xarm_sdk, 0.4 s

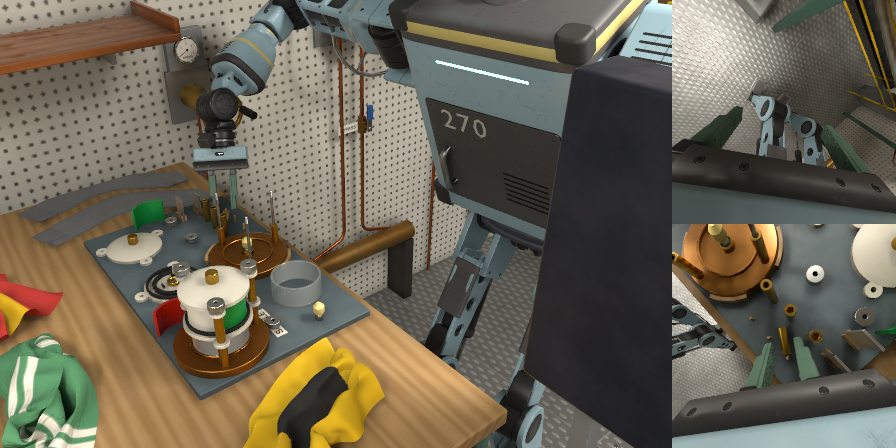R 337 -487 844, 27 34 -90, 78 -63 0, 28. L 153 222 708, 8 -29 -95, 37 -88 30, 110. Base. Camera 976 542 1487, -59 -63 -51, -72 69 -3
right.set_servo_cartesian([337.3, -486.8, 843.7, 179.8, -25.8, 51.3])
right.set_gripper_position(217)
left.set_servo_cartesian([153.4, 221.5, 708.1, 162.4, 2.0, 22.3])
left.set_gripper_position(850)
base.move(0.0, 0.0, 0.0)

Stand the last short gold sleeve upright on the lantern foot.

right.set_servo_cartesian([338.1, -486.3, 828.1, 179.8, -25.8, 51.3])
left.set_servo_cartesian([153.3, 221.3, 708.0, 162.4, 2.0, 22.3])
base.move(-0.2, -0.1, 0.0)
